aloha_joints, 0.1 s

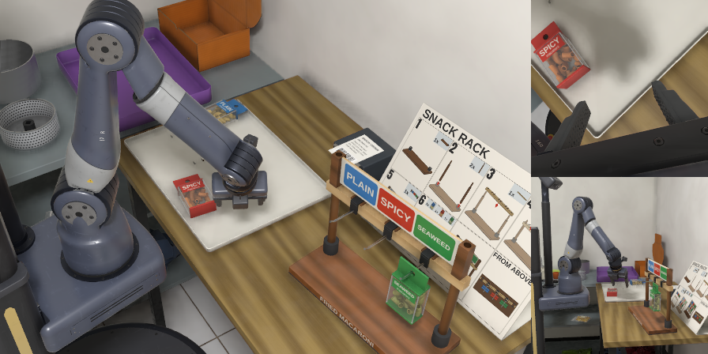R joints 43 21 118 -142 -51 -121, 347 -124 108, 30 37 -88, 77 -63 -1, 79. Torso joints 451. Base. Camera -328 -943 1121, 50 55 -67, 74 -68 0
[0.755, 0.369, 2.051, -2.482, -0.885, -2.105, 0.72, 0.451, 0.000, 0.000, 0.000]

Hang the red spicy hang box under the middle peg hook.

[0.581, 0.332, 2.124, -2.509, -0.810, -2.055, 0.72, 0.451, 0.000, 0.000, 0.000]
